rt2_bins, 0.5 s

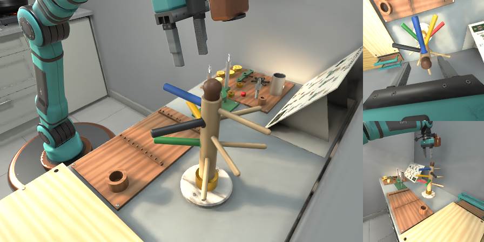R 833 194 384, 24 2 -97, -12 99 -1, 70. Camera 1182 -145 580, -60 52 -61, 67 74 -2

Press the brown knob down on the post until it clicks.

0 81 122 138 128 128 128 94
